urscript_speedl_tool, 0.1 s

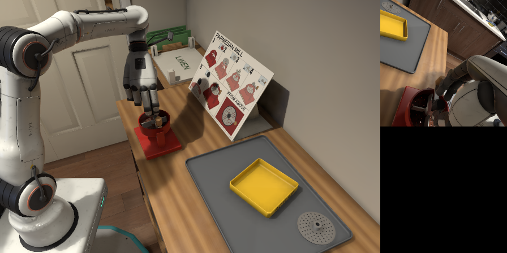R -159 615 818, 0 100 0, 12 0 -99, 32, tips 21 40 176, 34 93 178, 9 93 178, -14 57 94, -31 56 84. Camera 786, -3 66 75, 100 4 0

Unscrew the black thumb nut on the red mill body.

speedl(in_tool([-0.009, -0.003, 0.002, 0.05, -0.04, 0.16]), a=5)
rq_move(195)
set_thumb([0.000, 0.000, 0.000])
set_index([0.000, 0.000, 0.000])
set_middle([0.000, 0.000, 0.000])
set_ring([0.000, 0.000, 0.000])
set_little([0.000, 0.000, 0.000])
